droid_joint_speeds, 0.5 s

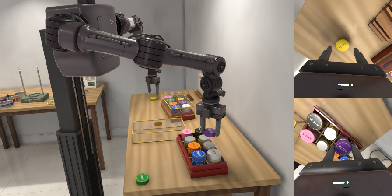R joints 76 0 -100 50 -74 -5 74, 547 0 137, 0 0 -100, 91 -41 0, 53. L joints 62 94 -137 63 -18 28 -42, 108 721 62, 0 0 -100, 86 -51 0, 72. Torso joints 878. Base. Camera 566 -909 613, -28 90 -33, 96 28 -7

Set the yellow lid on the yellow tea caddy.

[-0.12, -0.02, -0.06, -0.11, 0.13, -0.02, -0.09, 0.61, -0.23, -0.21, -0.14, -0.12, 0.42, 0.05, 0.32, 0.34, -0.001, 0.000, 0.000, 0.000]
